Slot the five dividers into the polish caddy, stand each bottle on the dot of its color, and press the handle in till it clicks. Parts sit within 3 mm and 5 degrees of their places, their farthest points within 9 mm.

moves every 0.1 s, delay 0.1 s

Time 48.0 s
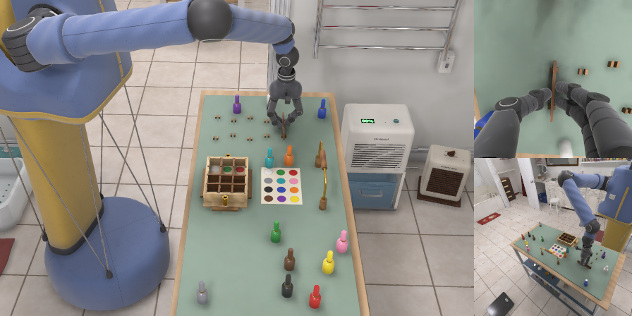C541 R542813663500600500400500503004t500487677i515513679m485514678e482673588

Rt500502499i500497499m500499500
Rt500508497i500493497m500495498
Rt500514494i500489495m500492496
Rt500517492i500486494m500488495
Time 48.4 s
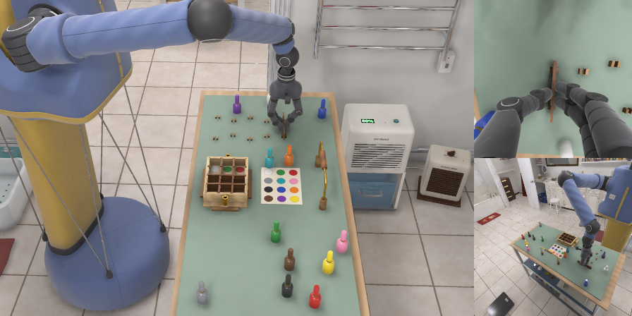C541 R542813663500600500400500503001t500488677i515512679m485512679e482673588

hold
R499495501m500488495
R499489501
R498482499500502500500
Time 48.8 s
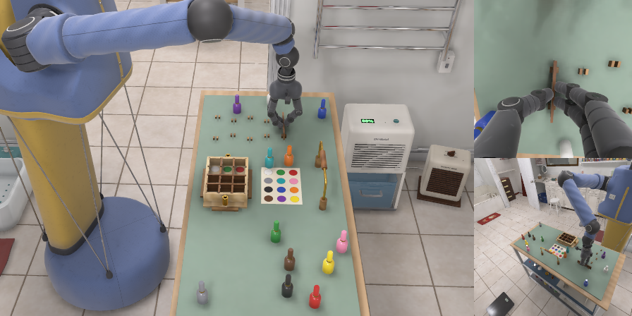C541 R542812663500600500400500503000t500489677i515511678m485511678e482673588

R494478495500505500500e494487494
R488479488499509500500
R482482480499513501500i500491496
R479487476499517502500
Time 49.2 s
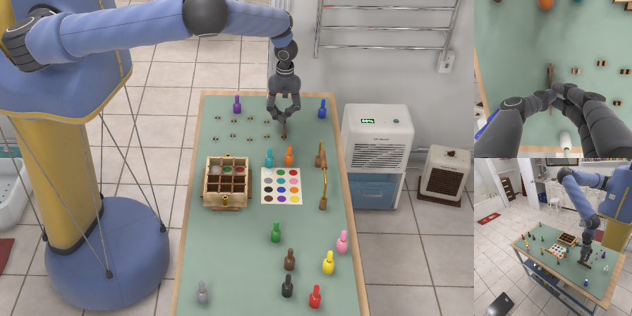C541 R540805660500600500401500510000t500496674i515506677m485506676e479667584

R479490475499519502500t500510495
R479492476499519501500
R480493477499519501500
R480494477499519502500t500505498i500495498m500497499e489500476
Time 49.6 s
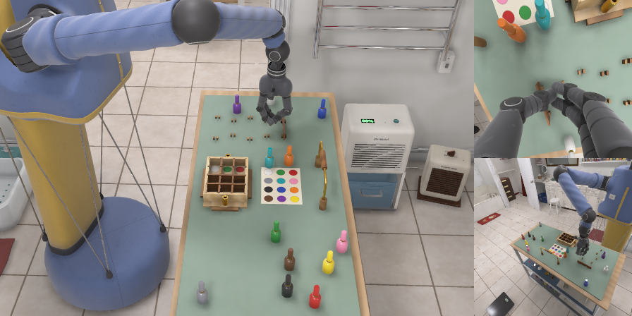C541 R530800648499600499408499539000t500496674i515506676m485506676e473666569

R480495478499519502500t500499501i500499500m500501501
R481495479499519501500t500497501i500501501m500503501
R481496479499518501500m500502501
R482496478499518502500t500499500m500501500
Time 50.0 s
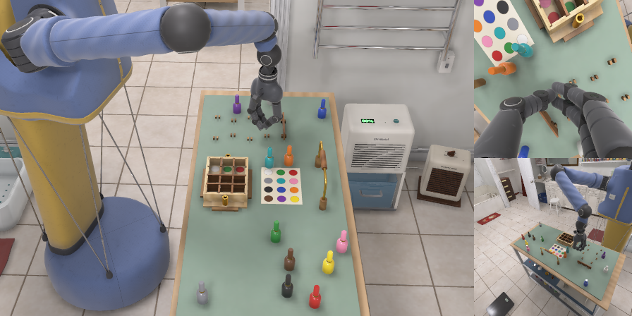C541 R523798640497600498420499560000t500494675i515507677m485508677e469665561

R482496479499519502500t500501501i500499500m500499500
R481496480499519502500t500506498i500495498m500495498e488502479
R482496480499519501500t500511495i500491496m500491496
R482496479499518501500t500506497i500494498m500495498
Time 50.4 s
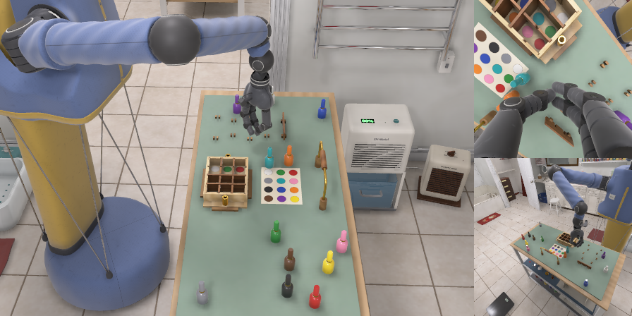C541 R516797630495600498439498579000t500494675i515507678m485508677e463666551

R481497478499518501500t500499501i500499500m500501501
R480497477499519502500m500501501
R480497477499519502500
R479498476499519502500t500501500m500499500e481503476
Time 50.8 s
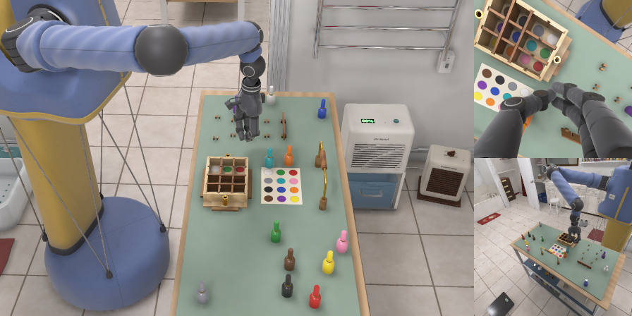C541 R508796621493600499463499593000t500494676i515506678m485508678e456668540

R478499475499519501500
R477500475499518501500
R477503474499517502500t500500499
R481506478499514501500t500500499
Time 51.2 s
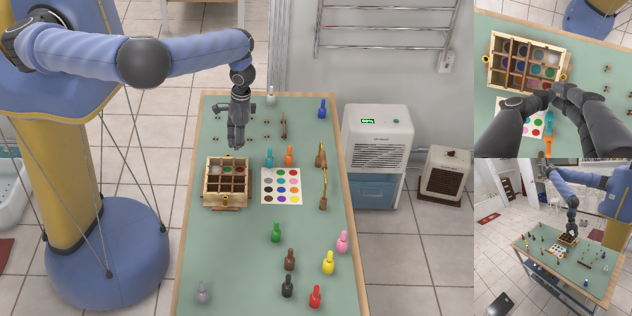C541 R499796610492600500489499599000t500494676i515506678m485508678e447669529

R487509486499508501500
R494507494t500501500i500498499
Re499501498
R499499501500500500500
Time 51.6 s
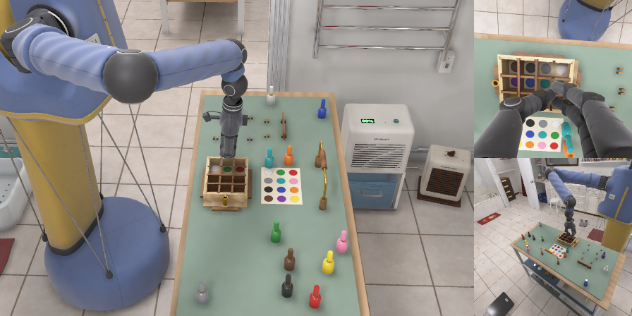C541 R493800603490600500503500600000t500493675i515506678m485507678e442673523

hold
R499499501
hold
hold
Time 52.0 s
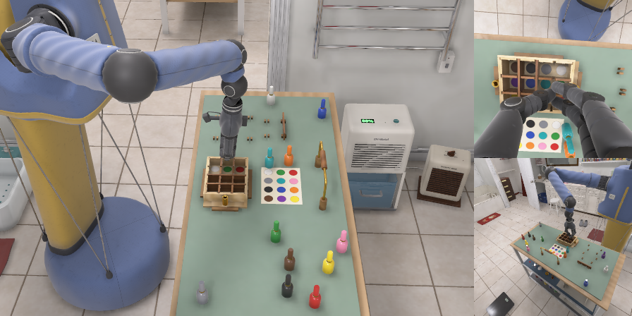C541 R493800602490600500503500600000t500494676i515506678m485508678e442672522

hold
R500499501
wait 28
R499492502t500500499i500499500
R500486503t500495500i500504500m500504500
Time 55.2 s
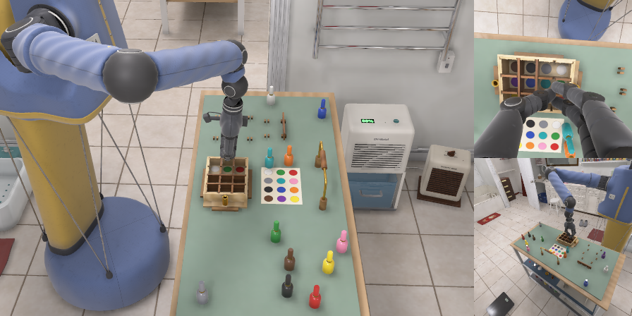C541 R493800602490599500503500600000t500494676i515506678m485508678e442672523

R505484508500496500500t500488501i500511500m500510500
R511486515500491499500t500486501i500514500m500512500
R517490523500487499500e517491520
R520495527500484499500t500495500e522493526
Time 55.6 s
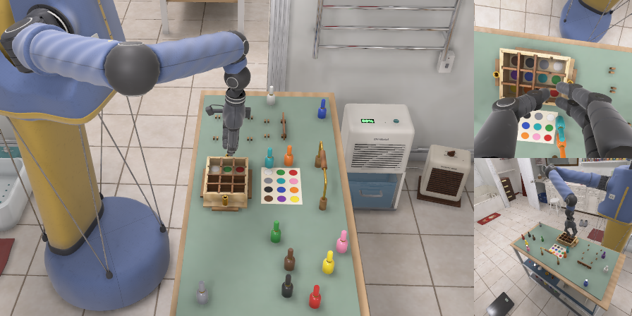C541 R496794606491600500495500600013t500481676i515517678m485517678e443669525

R521498528500482499500e523496526
R521500527501481499500m500501500e521498524
R519500526501481499500
R518501525501481499500
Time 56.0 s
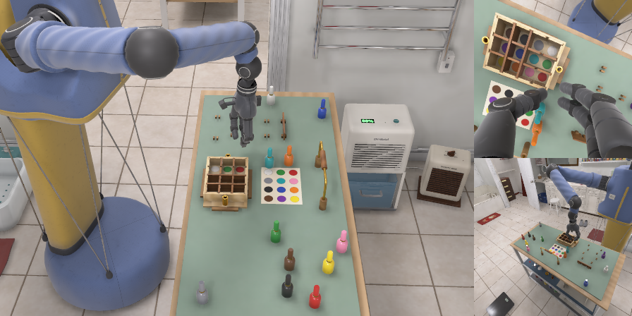C541 R506794617492600499469499595019t500478676i515520678m485520678e453666536

R518501524501481498500
R518502524501481498500
R517503523500482499500
R517503524500482499500
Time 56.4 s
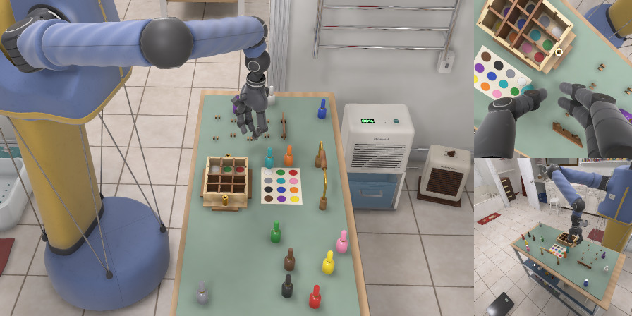C541 R514795628494600498441498581019t500478676i515520678m485520678e462665549

R517503523501481498500e514499523
R517502523501481498500
R517502523501481498500
R517503524501481499500
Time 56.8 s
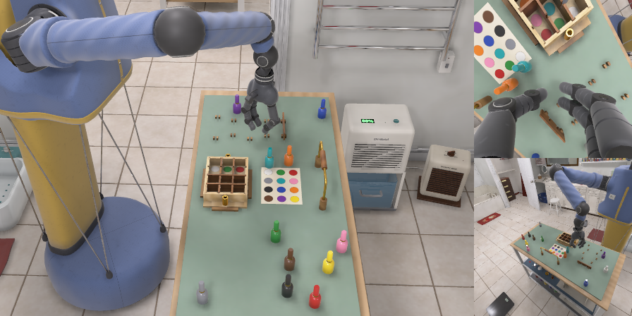C541 R521797636496600497424498565019t500478676i515520678m485520678e467664557

R517504523501482499500
R518504524501482498500
R518504524501482498500e512501525
R519505524501481498500e512500527
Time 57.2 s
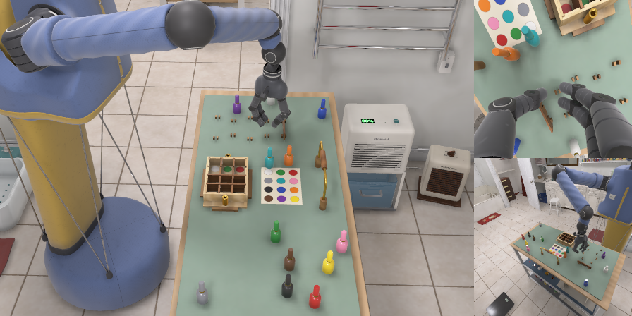C541 R529799646497600498409498542019t500478676i515520678m485520678e472665567

R519506526501481498500
R520507527501482499500
R520510526500483499500
R519512525500484498500
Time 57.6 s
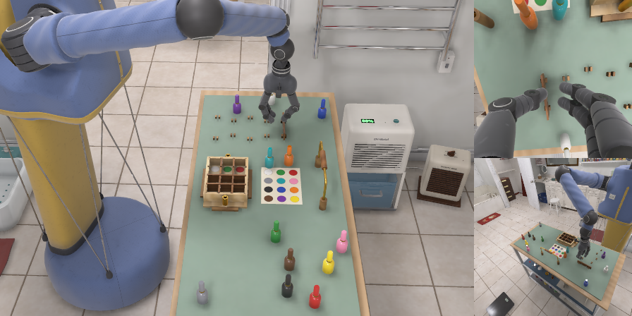C541 R538803657499600499401499513019t500478676i515520678m485520678e479666582

R514512518501489498500
R508511511501495499500
R502507505
hold
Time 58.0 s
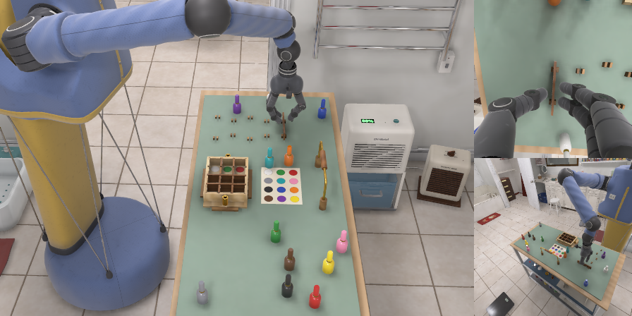C541 R543808663500600500400500503019t500478676i515520678m485520678e481670588

R499498501500500499500
hold
R499499501t500504500i500497500m500497500
R499504501i500496500m500496500
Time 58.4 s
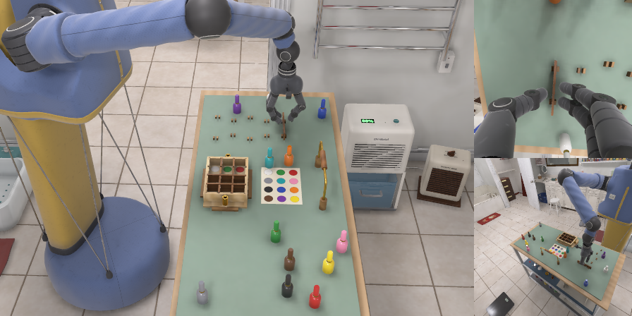C541 R543808663500600500400500502018t500479676i515520678m485520678e481670587

R499509501t500504500i500496500m500496500
R498511502t500504500i500496500m500496500
R498510502t500504500i500496500m500496500
Rt500504500i500496500m500496500
